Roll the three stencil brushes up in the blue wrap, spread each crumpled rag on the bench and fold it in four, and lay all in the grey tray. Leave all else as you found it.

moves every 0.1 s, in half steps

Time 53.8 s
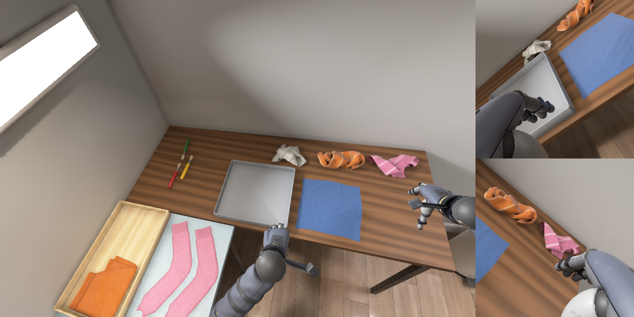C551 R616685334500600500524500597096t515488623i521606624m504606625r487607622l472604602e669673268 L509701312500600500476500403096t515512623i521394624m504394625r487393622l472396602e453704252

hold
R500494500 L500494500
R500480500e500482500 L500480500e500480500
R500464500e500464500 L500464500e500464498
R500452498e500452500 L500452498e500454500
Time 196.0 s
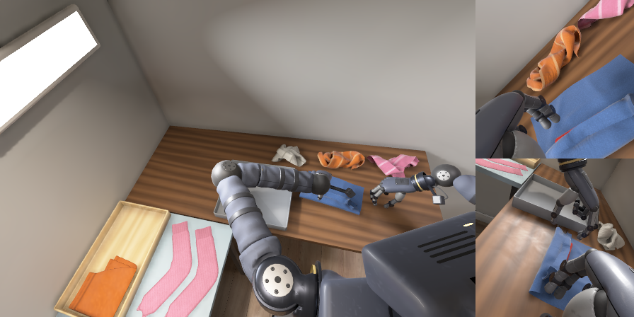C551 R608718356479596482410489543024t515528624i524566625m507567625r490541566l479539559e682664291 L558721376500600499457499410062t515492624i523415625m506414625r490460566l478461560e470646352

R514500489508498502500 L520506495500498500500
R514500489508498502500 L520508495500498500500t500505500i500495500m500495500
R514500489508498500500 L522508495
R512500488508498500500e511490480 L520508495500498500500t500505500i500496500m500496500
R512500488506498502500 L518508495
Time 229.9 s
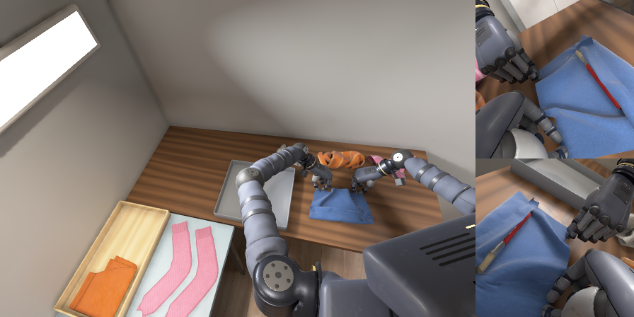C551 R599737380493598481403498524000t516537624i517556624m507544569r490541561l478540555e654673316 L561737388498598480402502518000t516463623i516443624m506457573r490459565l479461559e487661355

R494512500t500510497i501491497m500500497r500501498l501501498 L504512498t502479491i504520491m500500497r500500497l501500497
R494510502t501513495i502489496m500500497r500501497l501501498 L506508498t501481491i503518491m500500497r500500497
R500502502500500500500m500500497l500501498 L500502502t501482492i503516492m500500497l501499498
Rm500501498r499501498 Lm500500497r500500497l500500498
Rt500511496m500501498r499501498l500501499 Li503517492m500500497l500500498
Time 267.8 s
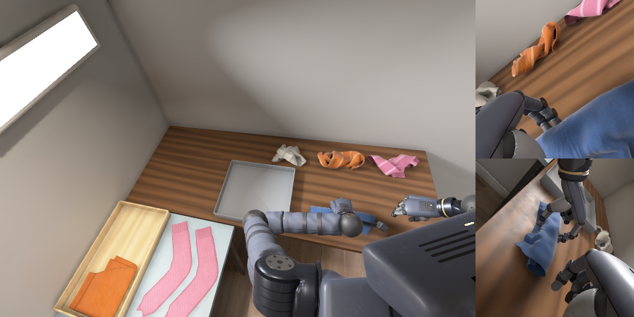C551 R623720342498598519405492532024t515520624i515574625m506544574r490541566l479539560e693653267 L574733353503599511479511403046t515485624i524423625m506424625r490457556l478458551e488699334

L498470494528500493500e498494504
L498468496528500493500
L498468496528500493500i499512498
L496470496530500493500
L494470498530500493500
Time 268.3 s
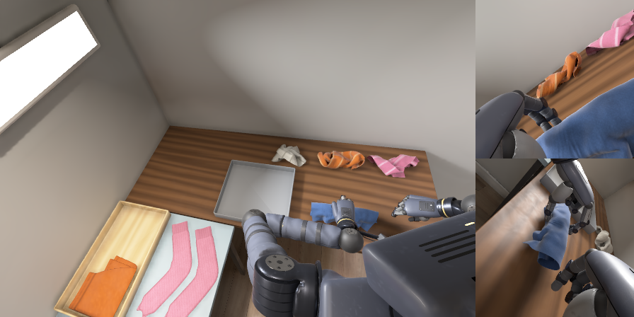C551 R623720342498598519405492532024t515520624i515574625m506544574r490541566l479539560e693653267 L574724353508592537481538410046t515485625i524423625m506424625r490457556l478458551e487698335

L494472500530500493500
L494478502524500495500e500494506
Re500496502 L496484502516500497500
L498492502508500498500
hold
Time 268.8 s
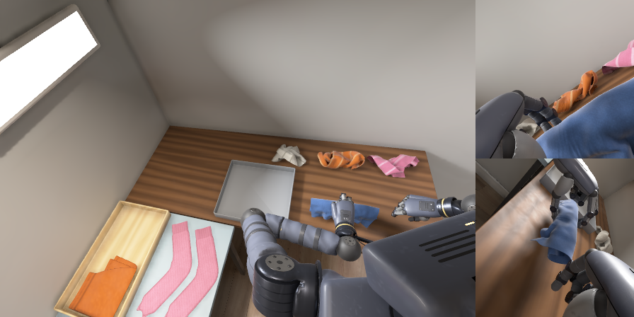C551 R623720342498598519405492532024t515520624i515574625m506544574r490541566l479539560e693652267 L573720354512585552482553417046t515485625i524423625m506424625r490457556l478458551e486697335

L500500498
hold
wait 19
L488492506
L476482511
L461472517498500500500
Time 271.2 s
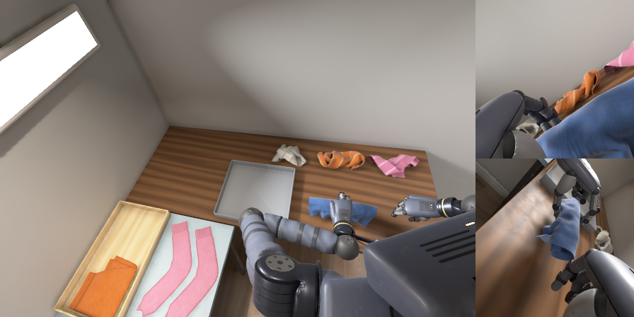C551 R623720342498598519405492532024t515520624i515574625m506544574r490541566l479539560e693653267 L571718355511585551482553417046t515485625i524423625m506424625r490457556l478458551e484696336

L449466520496500502500
L443468524e436464508
L439474524498500500500e430460501
L437484524498502500500e422460491
L433492524498502502500e419458481
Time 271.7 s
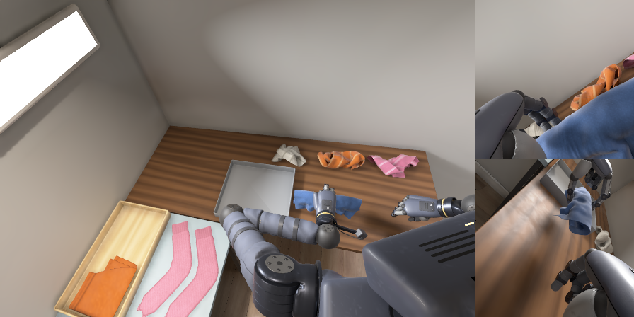C551 R623720342498598519405492532024t515520624i515574625m506544574r490541566l479539560e693653267 L556711361511586549481550416046t515485625i524423625m506424625r490457556l478458551e467687336

L429498523498500502500e417456475
L425500525498500500500e415450467
L423500525498500500500e413446461
L421498525498502500500
L421498525498502500500
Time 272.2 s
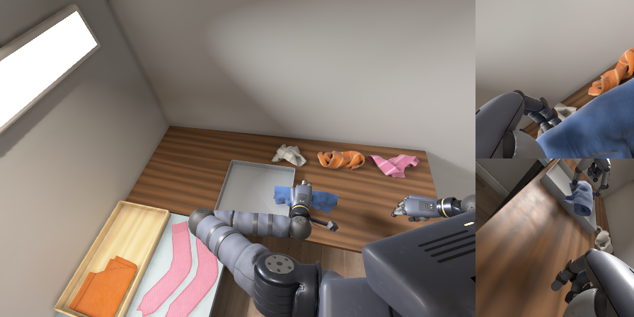C551 R623720342498598519405492532024t515520624i515574625m506544574r490541566l479539560e693653267 L536711367511587547480549415046t515485625i524423625m506424625r490457556l478458551e444674326

L421500525
L423500523498500502500
L423500521
L423500519496500500500
L421504519496502500500
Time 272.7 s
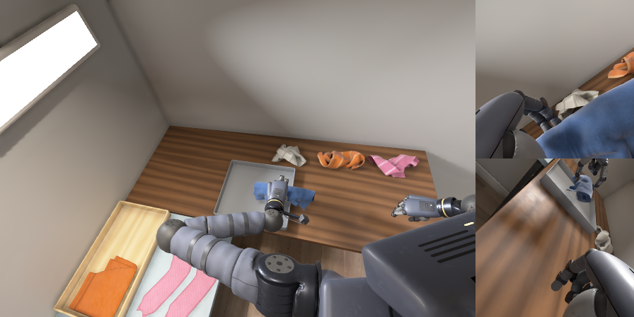C551 R623720342498598519405492532024t515520624i515574625m506544574r490541566l479539560e693653267 L515711373511588545479547414046t515485625i524423625m506424625r490457556l478458551e428658310

L419510517
L417514517498502502500
L419516515496502502500
L425520513
L438524508496500500500
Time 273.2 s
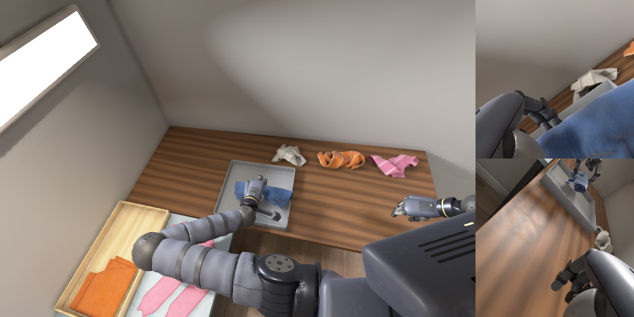C551 R623720342498598519405492532024t515520624i515574625m506544574r490541566l479539560e693653267 L494715377511590543477544413046t515485625i524423625m506424625r490457556l478458551e422645296

L452526504
L470526501496502502500
L484528495496502502500
L494532492494500502500
L498536490494500502500
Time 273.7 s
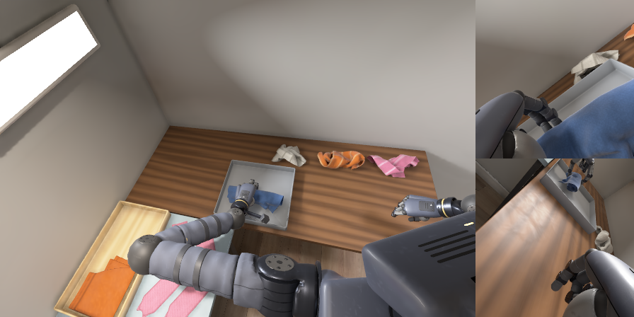C551 R623720342498598519405492532024t515520624i515574625m506544574r490541566l479539560e693653267 L486723376511591539476540412046t515485625i524423625m506424625r490457556l478458551e422644295

L498532492494500502500
L498524494496500502500
L500512496
hold
L500500498
hold
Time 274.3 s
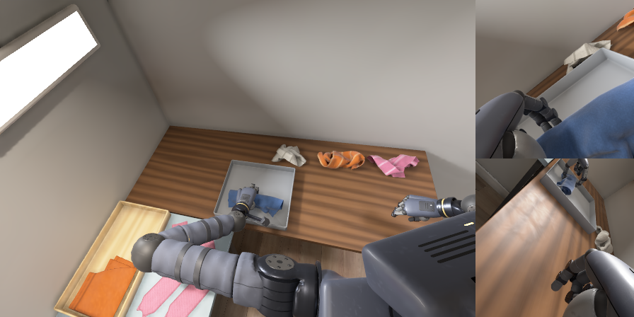C551 R623720342498598519405492532024t515520624i515574625m506544574r490541566l479539560e693653267 L486728375510593536476538411046t515485625i524423625m506424625r490457556l478458551e422646296

hold
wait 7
L498502498498498500500
L498504496496498500500
L498508492494498502500
L496510490494496502500
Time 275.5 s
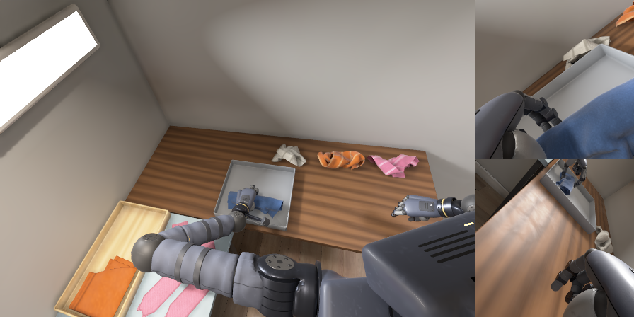C551 R623720342498598519405492532024t515520624i515574625m506544574r490541566l479539560e693653267 L485730374509594534477535409046t515485625i524423625m506424625r490457556l478458551e422646296

L494512488494494502500
L494510488492496504500
L496508488484498505500
L496508490476498505500
L496508490472498505500
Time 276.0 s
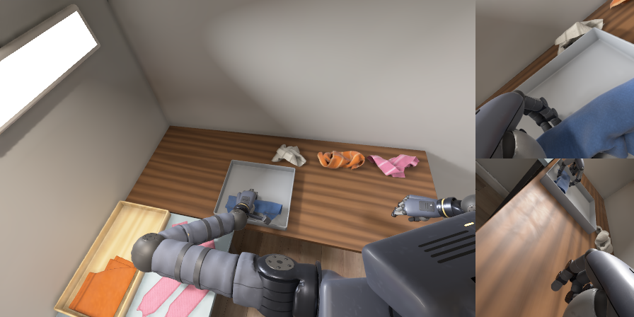C551 R623720342498598519405492532024t515520624i515574625m506544574r490541566l479539560e693653267 L484733370504598520479520404046t515485625i524423625m506424625r490457556l478458551e422646297

L496506490474498505500
L496504492478500505500
L498502492484500503500m500510497
L500500496492500502500
L500500498
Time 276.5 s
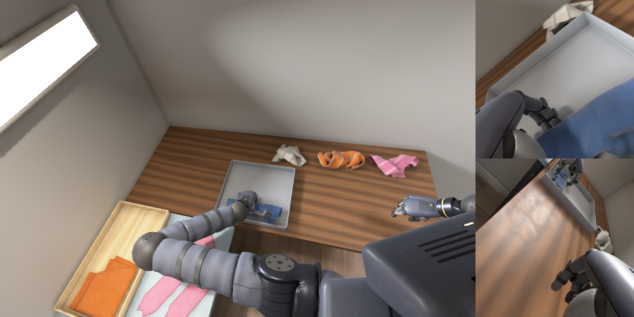C551 R623720342498598519405492532024t515520624i515574625m506544574r490541566l479539560e693653267 L483734368501600505479505402045t515484625i524423625m507424625r490457556l478458551e422646297

Lm499510498
hold
hold
hold
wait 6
L500502500498500500500
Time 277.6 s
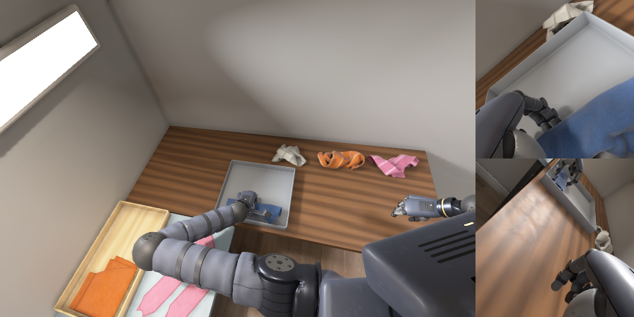C551 R623720342498598519405492532024t515520624i515574625m506544574r490541566l479539560e693653267 L483734368501600505479506402045t515484625i524423625m506424625r490457556l478458551e422646297

L500504500
L500504500498500502500
L500506498496500502500
L500506498
L500504500498500500500
